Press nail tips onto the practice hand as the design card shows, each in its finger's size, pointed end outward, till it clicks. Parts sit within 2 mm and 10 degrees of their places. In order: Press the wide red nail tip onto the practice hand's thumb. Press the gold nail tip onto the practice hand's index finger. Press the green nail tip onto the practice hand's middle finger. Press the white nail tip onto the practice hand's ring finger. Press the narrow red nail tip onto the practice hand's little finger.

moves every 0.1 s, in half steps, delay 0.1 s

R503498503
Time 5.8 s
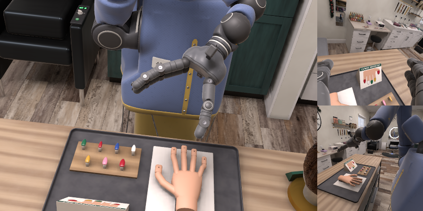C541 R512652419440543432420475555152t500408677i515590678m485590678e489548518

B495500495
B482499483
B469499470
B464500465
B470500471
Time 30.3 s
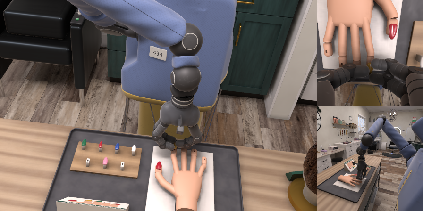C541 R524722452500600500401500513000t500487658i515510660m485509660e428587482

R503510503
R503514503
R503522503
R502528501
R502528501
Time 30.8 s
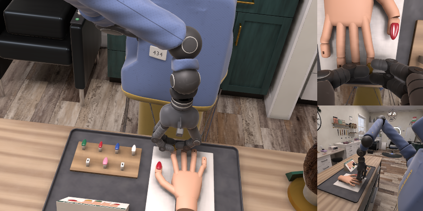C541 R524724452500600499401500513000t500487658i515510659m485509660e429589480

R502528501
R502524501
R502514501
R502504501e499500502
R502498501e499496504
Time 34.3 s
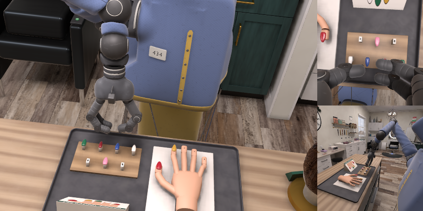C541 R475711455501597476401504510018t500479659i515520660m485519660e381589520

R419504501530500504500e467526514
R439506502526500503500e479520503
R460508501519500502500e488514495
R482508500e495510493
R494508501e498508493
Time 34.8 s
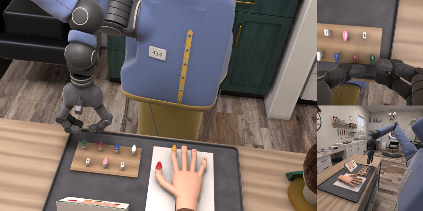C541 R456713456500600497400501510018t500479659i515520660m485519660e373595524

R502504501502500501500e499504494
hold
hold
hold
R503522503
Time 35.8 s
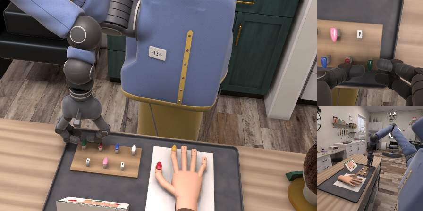C541 R454724456500600500400500510018t500479659i515520660m485519660e372600518

R502508501e497504500
hold
hold
Rt500505500i500496500m500496500
Rt500506500i500495500m500495500
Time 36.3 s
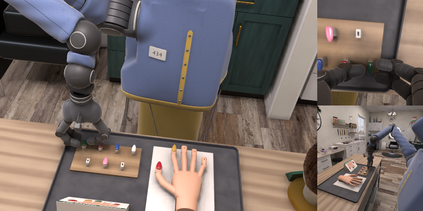C541 R454727456500600500400500510018t500479659i515520660m485519660e372601517

Ri500495500m500495500
Rt500504500i500495500m500495500
Rt500503500i500495500m500495500
Rt500503500i500495500m500495500
Rt500498500i500499500m500495500
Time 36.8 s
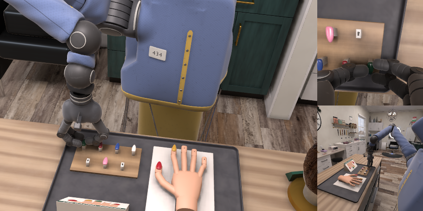C541 R454727456500600500400500510005t500486659i515513660m485512660e372601517

Rt500500499m500499499
Ri500500499
R502496501t500503499i500499499
R502492501i500499500
R503490503t500501500m500499500
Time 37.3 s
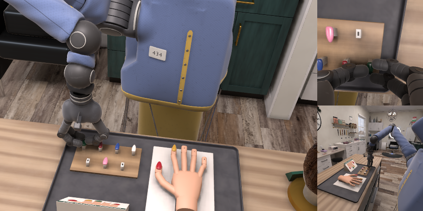C541 R454727456500600500400500510002t500486658i515512660m485510660e372601517

R503488503
R502484501
R502480501i500499499
hold
hold
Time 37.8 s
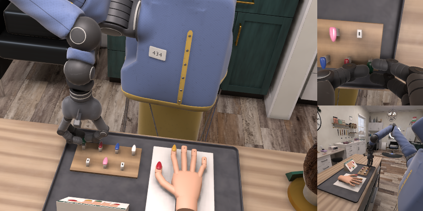C541 R454724457500600500400500510002t500487659i515512660m485510660e372600519

hold
R522482502492500501500t500502499i500498499m500498499
R543468504484502500500t500503498i500497499
R570468506476502501500e527470499
R593476507472502500500e541464485
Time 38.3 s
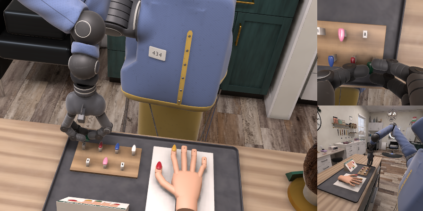C541 R459720457500600494401500510002t500487658i515511660m485510660e374597520

R607482505473504496500e549468473
R608488504476504491500e552474465
R608492504483504489500e557476459
R608492504492504488500e565482453
R610494502500506490500e570486446
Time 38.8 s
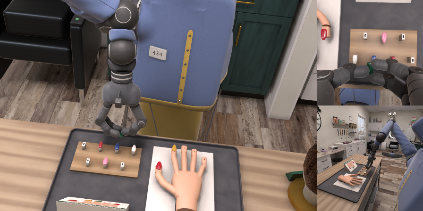C541 R485716457502596473401506513001t500487658i515511660m485510660e390587511

R611496501509506492500e575490440
R612498499517504496500e583494437
R611500498521504499500e592498433
R605502499526504503500e596502434
R597504499528502507500e596506437
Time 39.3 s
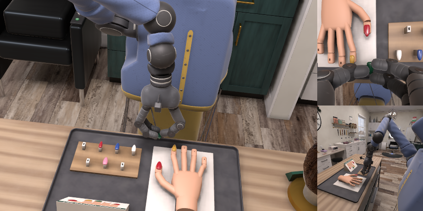C541 R515715456505598482402508519001t500487658i515511660m485510660e415582495

R574506499523500506500e582510448
R551508501516500506500e557512462
R526508500509500502500e529512477
R509508502
R502504501
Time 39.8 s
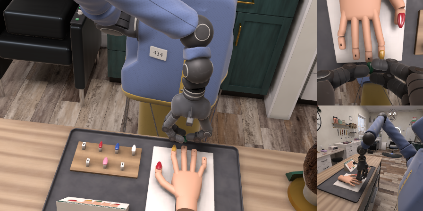C541 R532718456499600500402499521001t500487658i515511660m485510660e435584483

R502502501
hold
hold
R503504497
R504508495500502500500
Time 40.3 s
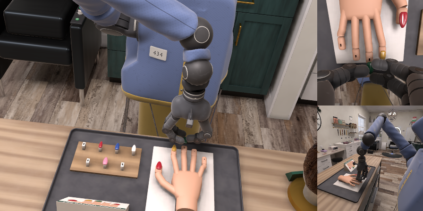C541 R532719456500600500402500521001t500487658i515511660m485510660e435584482

R505512494
R504512495
R503510497
R503506500
R502506501
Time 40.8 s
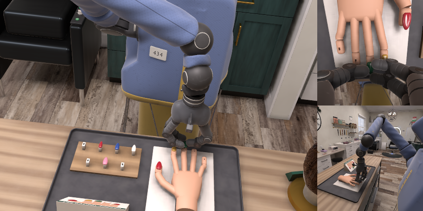C541 R532722455500600500402500522001t500487658i515511660m485510660e436586480

R503510503
R503516503
R503522503
R502528501
R502530501
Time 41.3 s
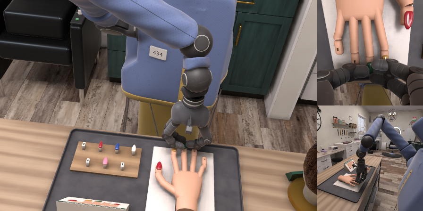C541 R532724455500600500402500522002t500487657i515511659m485510659e436588479

R502528501
R502526501
R502516501
R502506501
R502500501
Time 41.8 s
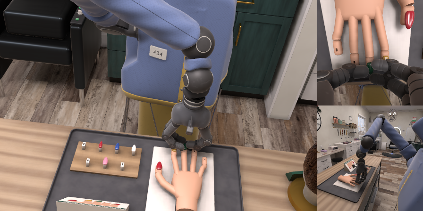C541 R532725455499600499402499522002t500486657i515511658m485510659e437588478

R502494501
hold
hold
R503498503500500500500t500502499i500498499
Rt500501500i500499500m500499500
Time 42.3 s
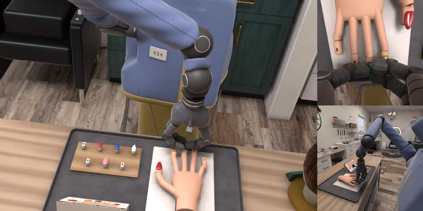C541 R532724455500600500402500522001t500487658i515511660m485510660e436588478

R503500503t500499500i500501500m500501500
Rt500498500i500502500m500502500
Rt500496500i500504500m500504500
Rt500495500i500506500m500505500
Rt500494500i500507501m500506500
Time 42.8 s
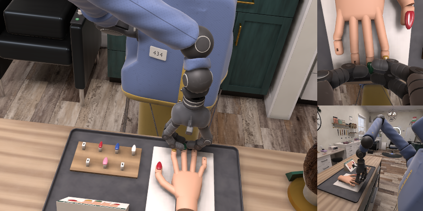C541 R532724455500600500402500522006t500484658i515512659m485512660e436588478

Rt500497500i500507501m500505500
Ri500507501
R500498503t500499501i500506501
R502492501t500500501e498494506
R499484502498500499500t500499500i500505502m500502500
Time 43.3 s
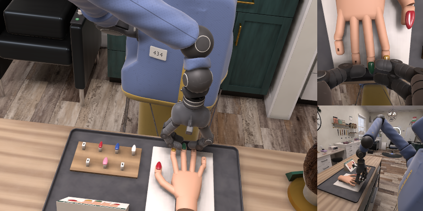C541 R532724455500600500402500522016t500480658i515518659m485518660e436588478

R493470502493500496500i500502501
R483458502484500492500i500499500
R471460504475498490500i500497500
R461468504469496487500
R455476501466496488500e420488556
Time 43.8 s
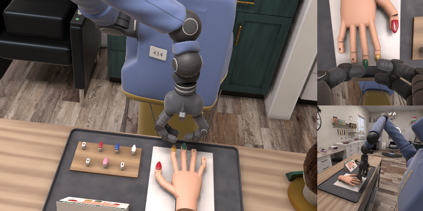C541 R528716455505599489402507521019t500479658i515521660m485520660e427583487

R445480501466494490500
R426482499474492500500
R410486496486492507500e416508555
R414492494505492512500e432512542
R431496492524494515500e458514520
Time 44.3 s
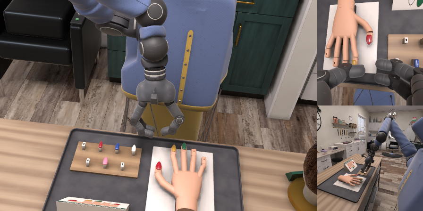C541 R510711454511593466402515512018t500479658i515519660m485520660e406582502

R448500491534496515500
R460502492535498514500
R468506495534500510500
R474510497529500509500
R484510497519500505500
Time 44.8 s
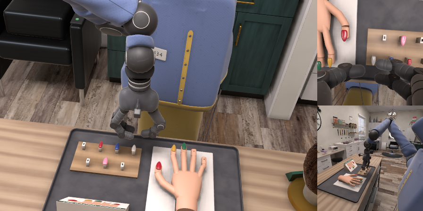C541 R495712452502600492401503510018t500479658i515519660m485520660e400586503

R497508500
R502506501
R503502503499500502500
hold
hold
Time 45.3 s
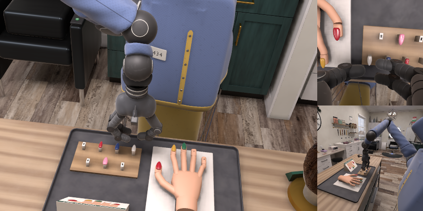C541 R492715452500600500401500510018t500479658i515519660m485520660e401587500

R503520503e500508490
R503542503e502518476
R503548503
R504540501
R503528503
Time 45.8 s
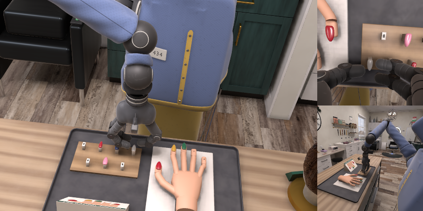C541 R493723452500600500401499510018t500479658i515519660m485520660e402590496

R502516501
R502506501
hold
hold
Rt500505500i500494499m500495500
hold
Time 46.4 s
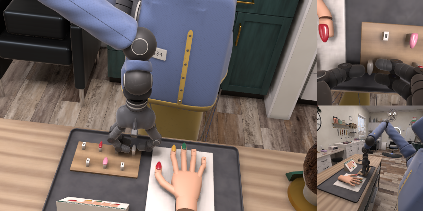C541 R493727452500600500401500510018t500479658i515519660m485520660e402592493

Ri500495500m500495500
Rt500503500i500495500m500495500
Rt500503500i500495500m500495500
Rt500503500i500495500m500495500
Rt500504500i500499500m500495500
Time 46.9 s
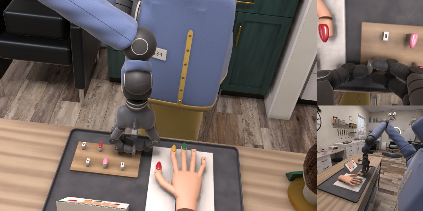C541 R493727452500600500401500510004t500485658i515512660m485512660e402592493

Rt500499500m500499500
R503500503t500500499i500498499m500500499
hold
R502498501t500502500i500497499m500499500
R502494501m500499500
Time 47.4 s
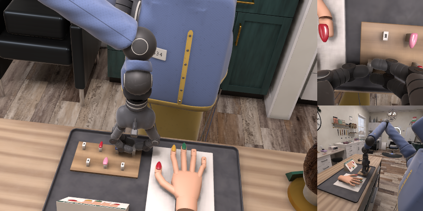C541 R493727452500600500401500510002t500486658i515511660m485509660e402592493

R503492503
R503488503t500501499
R502486501
R502482501
R503484503
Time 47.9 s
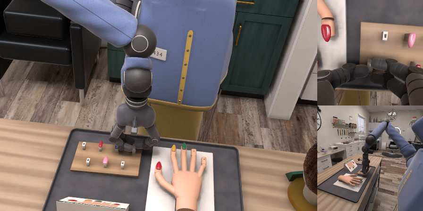C541 R493724453500600500401500510001t500486659i515511661m485509660e402592494

R504488501
hold
hold
hold
R515482504488500498500t500504498i500495497m500497498e497488516
R527468504478500495500t500508496i500492496m500494496e497478529
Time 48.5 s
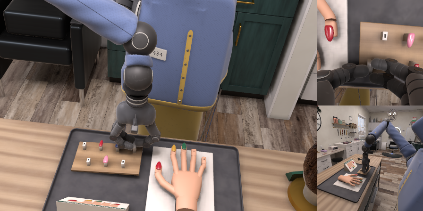C541 R493723452500600500401500510001t500486658i515511661m485509660e402591495

R539468509469500493500i500492495
R548478508466502490500t500506497i500495497m500495497
R562486507466502488500t500503499i500497499m500497499
R573488506470502486500t500502499e526488493
R587490504480502486500e546488479
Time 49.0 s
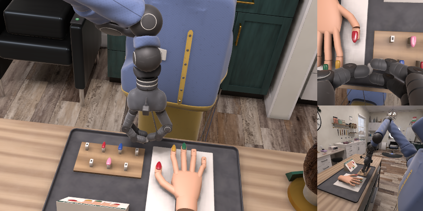C541 R504716453506596474401509510000t500487658i515510660m485509660e404585499

R600492505495502491500e562490463
R597496502513502497500e574498455
R587500499527502504500e575502453
R571500496534502510500e575506453
R558502499534500512500e575510456
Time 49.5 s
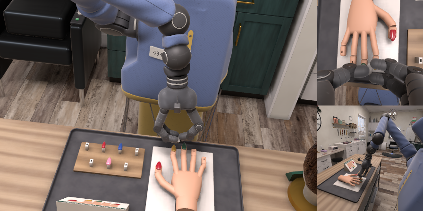C541 R528715453510596475402514513000t500487659i515509660m485509660e424582490

R547506500531500513500
R540508499527500512500
R524508499516500508500
R509510502
hold
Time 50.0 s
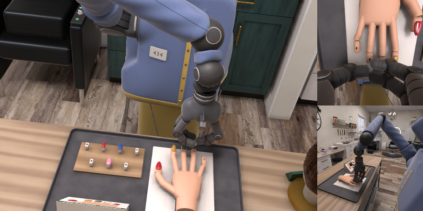C541 R539717453500600499401500515000t500487659i515509660m485509660e442584480

hold
hold
hold
hold
R503504497500496500500
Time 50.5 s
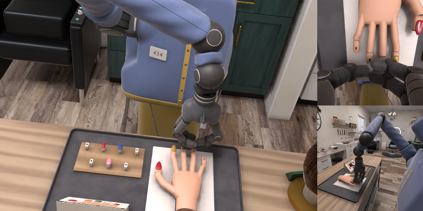C541 R539718453500600500401500515000t500487659i515509660m485509660e442585480

R502510491500490500500
R502512491498490499500
R502512494497492500500
R501510498
R502508501
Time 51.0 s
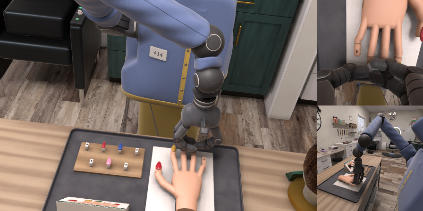C541 R539721451500600500400500508000t500487659i515509660m485509660e442586478

R502508501
R502510501
R503514503
R503522503
R502528501i500499500m500497498
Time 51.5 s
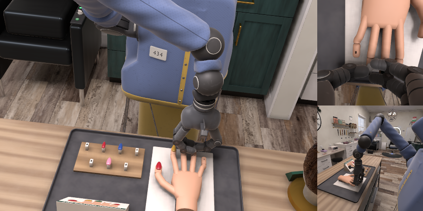C541 R539723451500600499400500508000t500487658i515509660m485508660e443587477

R502528501i500497499m500499499e504514485
R502528501e503514487
hold
R502516501501500498500
R502506501
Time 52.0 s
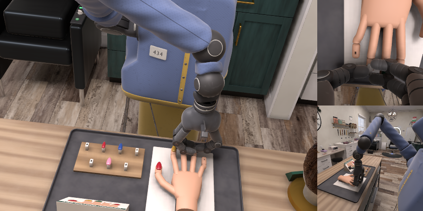C541 R539725451499600499400499508000t500487657i515510658m485509658e445587476

R502498501
R500494503
R500494503
hold
R502496501
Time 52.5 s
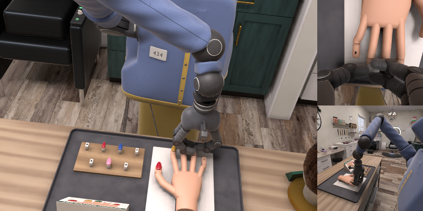C541 R539724451499600499400499508000t500487658i515509660m485509660e444587477

hold
Ri500498499
R502498501t500501500i500499500m500499500
Rt500499500i500501500m500501500
R503500503t500497500i500502500m500502500
Rt500496500i500504500m500504500
Rt500495500i500505500m500506500
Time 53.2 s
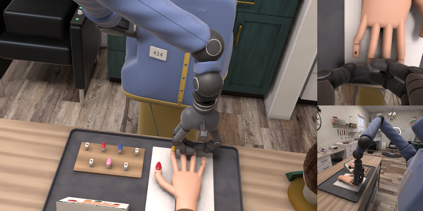C541 R539724451500600499400500508000t500486658i515510660m485509660e443587477

Rt500495500i500508500m500509500
Rt500498500i500508501m500509501
Rm500508501
Ri500501500
R502498501i500499500
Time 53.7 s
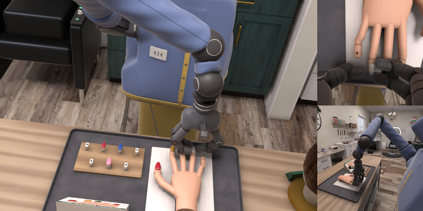C541 R539724451500600499400500508014t500481658i515518660m485517659e443587477

R502492501
R499484502t500498500i500501500m500504501
R487470503493500496500m500501500
R471460504484500492500m500499500
R447460508476500488500m500498500e412476557
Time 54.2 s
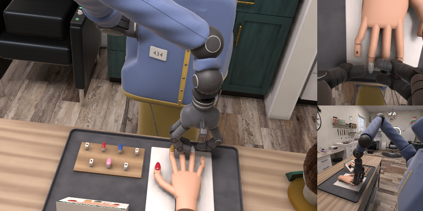C541 R538721451501600498400501508018t500480658i515519660m485522660e441586479

R429468511469500487500m500498500e394480566
R413474511465500489500e385490571
R404480509466500490500e383500572
R398486507474502497500e393504570
R396488507482504503500e404508566
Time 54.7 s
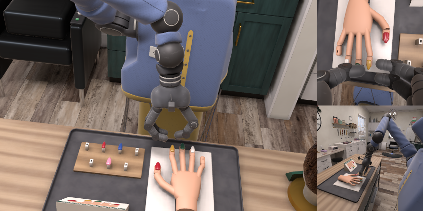C541 R518713452511595470401513506018t500479658i515520660m485520660e413581497

R396490507494504508500e412514562
R394494506507502511500e419518557
R397496503518502512500e429522548
R401498501528504513500e442526535
R412500500537502512500e455524520
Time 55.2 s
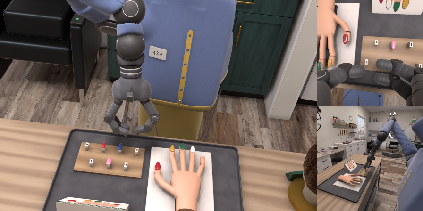C541 R488711454506595468401508508018t500479658i515520660m485520660e390585514

R423502499539502509500e469522506
R439504499533502507500e483518496
R456508500526500503500e492514491
R477510499516500503500e497510487
R494508501
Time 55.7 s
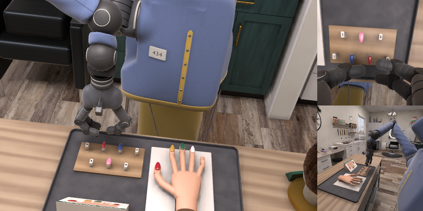C541 R469713455501600495401501510018t500479658i515520660m485520660e382591517

R503504503
hold
hold
hold
R508520499
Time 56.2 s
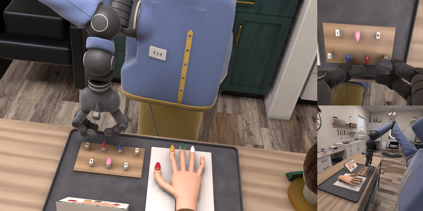C541 R468715455500600500401500510018t500479658i515520660m485520660e382591515

R513542500500498500500
R513550500
R508540499500498500500e500518474
R506528502e500512484
R503516503
